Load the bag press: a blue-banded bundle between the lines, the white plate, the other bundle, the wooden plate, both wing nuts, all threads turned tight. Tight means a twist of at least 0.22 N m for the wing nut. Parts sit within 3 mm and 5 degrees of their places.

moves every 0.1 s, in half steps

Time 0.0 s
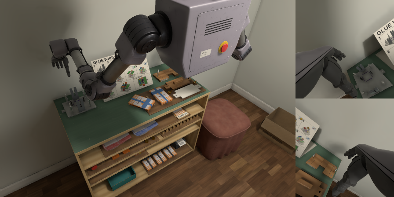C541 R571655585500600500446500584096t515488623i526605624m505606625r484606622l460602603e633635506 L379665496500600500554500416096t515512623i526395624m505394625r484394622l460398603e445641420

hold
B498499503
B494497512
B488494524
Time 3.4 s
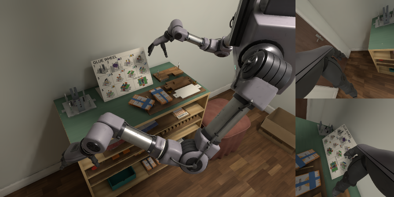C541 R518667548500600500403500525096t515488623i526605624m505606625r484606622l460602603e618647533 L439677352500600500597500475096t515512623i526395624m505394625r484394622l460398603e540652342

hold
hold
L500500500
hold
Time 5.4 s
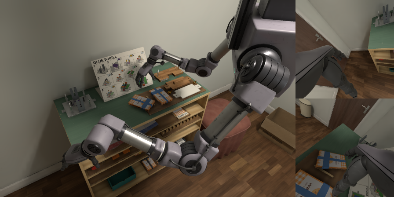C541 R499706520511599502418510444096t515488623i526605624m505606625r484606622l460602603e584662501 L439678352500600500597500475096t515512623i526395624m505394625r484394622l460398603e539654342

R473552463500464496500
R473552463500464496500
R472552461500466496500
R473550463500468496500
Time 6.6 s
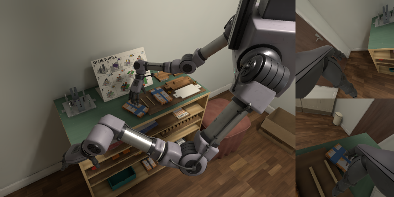C541 R489726506515599507452513413096t515488623i526605624m505606625r484606622l460602603e559650493 L439678352500600500597500475096t515512623i526395624m505394625r484394622l460398603e539654342

hold
R496488493500502500500
R489476486499506503500
R481482472498512508500
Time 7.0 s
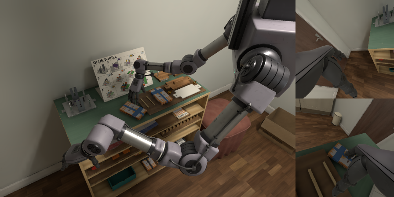C541 R488723504514599507450513414096t515488623i526605624m505606625r484606622l460602603e560651491 L439678352500600500597500475096t515512623i526395624m505394625r484394622l460398603e539654342

R475496461497518511500
R474512460497518511500
R475522466497516511500
R484528477497510507500
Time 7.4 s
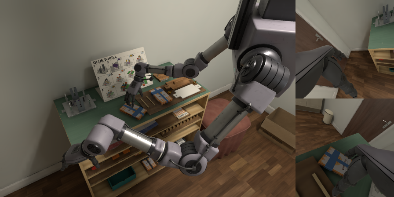C541 R483724497507600504440508420096t515488623i526605624m505606625r484606622l460602603e563654486 L439678352500600500597500475096t515512623i526395624m505394625r484394622l460398603e539654342

R494528490499504503500
R497516499
hold
hold
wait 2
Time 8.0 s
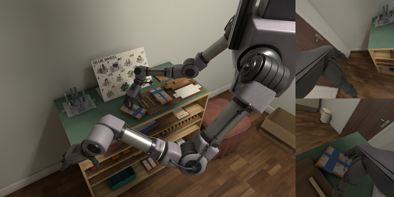C541 R481729495505600503438506422096t515488623i526605624m505606625r484606622l460602603e562654486 L439678352500600500597500475096t515512623i526395624m505394625r484394622l460398603e539654342

R500480500
R500456500
R500438500
R500430500
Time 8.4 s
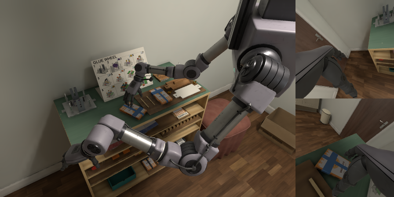C541 R481720495505600503438506422096t515488623i526605624m505606625r484606622l460602603e564656485 L439678352500600500597500475096t515512623i526395624m505394625r484394622l460398603e539654342

R500440500
R500458500
R500478500
hold
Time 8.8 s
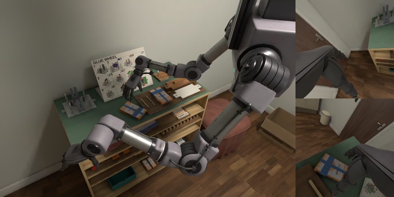C541 R481711495505600503438506422096t515488623i526605624m505606625r484606622l460602603e565657484 L439678352500600500597500475096t515512623i526395624m505394625r484394622l460398603e539654342

R500500500
hold
B501500500
R500500500 B507499498
B516497497
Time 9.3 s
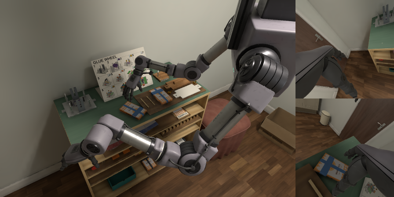C541 R480711496506600503437506422096t515488623i526605624m505606625r484606622l460602603e564656485 L438679353500600500597500475096t515512623i526395624m505394625r484394622l460398603e538654343

B519496496
hold
hold
hold
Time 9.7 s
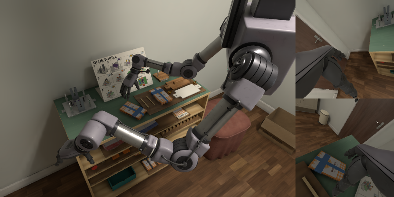C541 R476710499506600503437506423096t515488623i526605624m505606625r484606622l460602603e560656488 L433678356500600500597500474096t515512623i526395624m505394625r484394622l460398603e533654346

hold
hold
hold
hold
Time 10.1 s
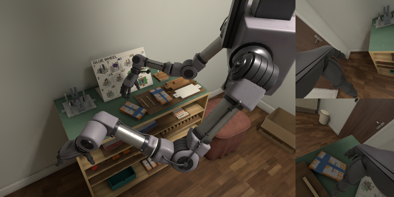C541 R477711498506600503437506423096t515488623i526605624m505606625r484606622l460602603e561656487 L433678356500600500597500474096t515512623i526395624m505394625r484394622l460398603e533654345

R500522488500496500500
R499544475498492501500
R499562463498490501500
R500570461499490503500
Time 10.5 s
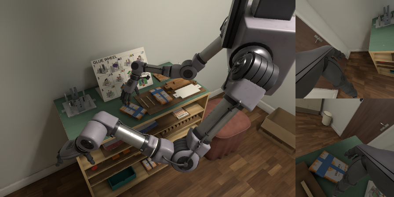C541 R477721493505600502442505419096t515488623i526605624m505606625r484606622l460602603e559656485 L433678356500600500597500474096t515512623i526395624m505394625r484394622l460398603e533654345

R499558468499490503500
R499544475498492501500
R499522487
hold
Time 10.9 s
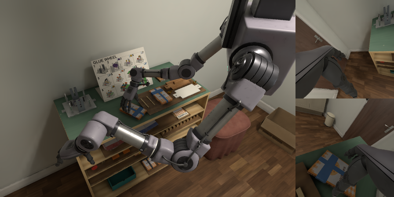C541 R476729488504600502445504416096t515488623i526605624m505606625r484606622l460602603e556654484 L433678356500600500597500474096t515512623i526395624m505394625r484394622l460398603e533654345

hold
hold
hold
R500520500
R500538500499500498500
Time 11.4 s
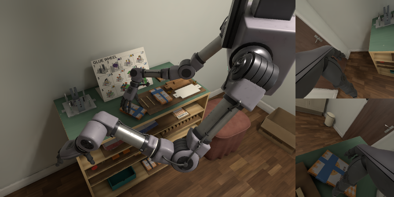C541 R476730488504600502445504416096t515488623i526605624m505606625r484606622l460602603e555653484 L433678356500600500597500474096t515512623i526395624m505394625r484394622l460398603e533654345

R501540502
R499532503
R500520500
hold
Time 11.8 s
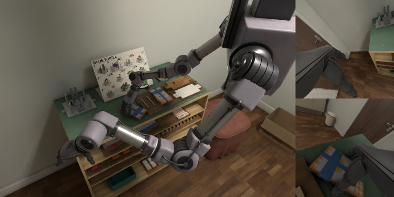C541 R477737488505600501445504416096t515488623i526605624m505606625r484606622l460602603e550648486 L433678356500600500597500474096t515512623i526395624m505394625r484394622l460398603e533654345

hold
hold
R502502499t500502501i500499501m500498500r500498500l500499501
Rt500505501i500495501m500495500r500495500l501496502
R500502500t500508501i499492501m500492500r501492500l501494503
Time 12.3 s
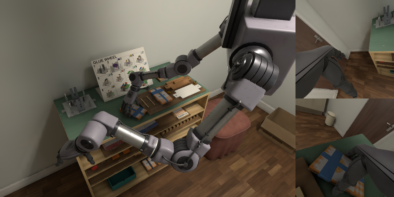C541 R477738488505600501445504416096t515490624i526603625m505604625r484604622l461600604e550648486 L433678356500600500597500474096t515512623i526395624m505394625r484394622l460398603e533654345

Rt500507501i500496501m500495500r500495500l502493503
Rt500502501i500503499m500495500r500495500
Rt500503501m500499500l500500501
Rt500512502i501500500m500498500l500501500
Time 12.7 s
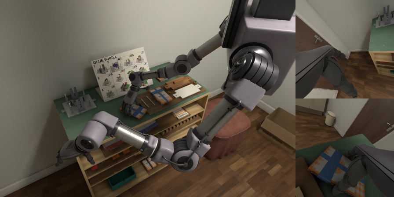C541 R476738488505600501445504416094t515490624i525601626m505598625r485598622l462594607e550648486 L433678356500600500597500474096t515512623i526395624m505394625r484394622l460398603e533654345

R500498500t501520502i500495501m500497500
R500476500t501524502i499491502m500495500r500497500
R505452504500502500500t501521502m500494500r500496501
R518438519500512500500r500495501
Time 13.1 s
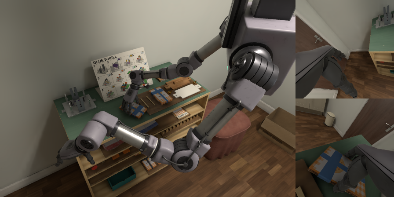C541 R477733488505600501445504417090t515494624i525600626m505598625r485598621l462595607e555652485 L433678356500600500597500474096t515512623i526395624m505394625r484394622l460398603e533654345

R537438539502524499500
R551458554503532501500r500496500
R556484560501536502500
R557498561500538500500
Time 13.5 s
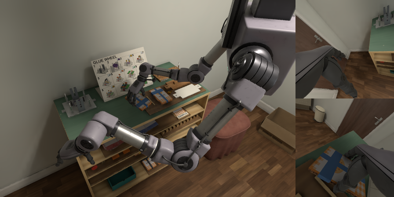C541 R487724499504600501428504431090t515494624i525600626m505598625r485598621l462595607e573664486 L433678356500600500597500474096t515512623i526395624m505394625r484394622l460398603e533654345

R557500561500538500500
R558500563501538502500
R560500562501536502500
R558500563500538500500
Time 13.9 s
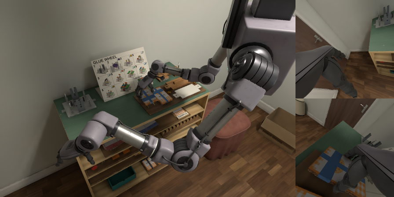C541 R500724512504600501411504455090t515494624i525600626m505598625r485598621l462595607e591668492 L433678356500600500597500474096t515512623i526395624m505394625r484394622l460398603e533654345

R557500561500538500500
R558500563501538502500
R560500562501538502500
R557500561500536500500
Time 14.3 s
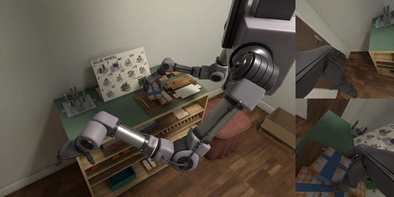C541 R512723526503600500402503482090t515494624i525600626m505598625r485598621l462595607e608668500 L433678356500600500597500474096t515512623i526395624m505394625r484394622l460398603e533654345

R557500561502536499500
R557500561503538501500
R559500560501538502500
R557500561501538502500
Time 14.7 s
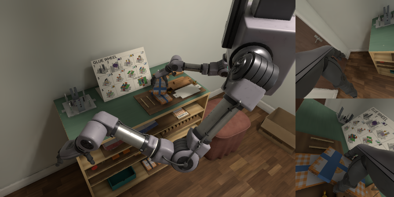C541 R523723538502600499400502507090t515494624i525600626m505598625r485598621l462595607e622665508 L433678356500600500597500474096t515512623i526395624m505394625r484394622l460398603e533654345

R556500562503536501500
R557500561500538500500
R560500562500538500500
R560500562503538501500
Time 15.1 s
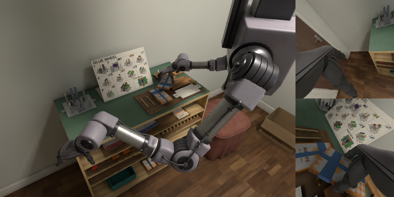C541 R538723553502600499408502538090t515494624i525600626m505598625r485598621l462595607e634658515 L433678356500600500597500474096t515512623i526395624m505394625r484394622l460398603e533654345

R558500563503538501500
R554500563500538500500
R549500571500538500500
R535500582501538502500
